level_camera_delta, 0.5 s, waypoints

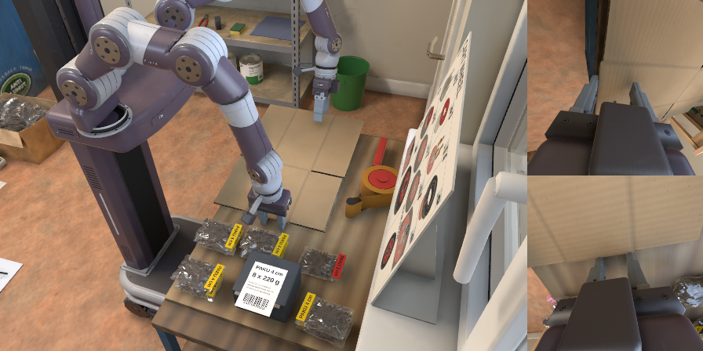R -26 867 735, 5 99 12, 93 0 -37, 39. L 134 834 1143, -10 95 -29, -35 -31 -88, 58. Base. Camera 896, -4 69 72, 100 6 0

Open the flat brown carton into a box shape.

R503501506502499499500 L495451490491500505497 B500500500
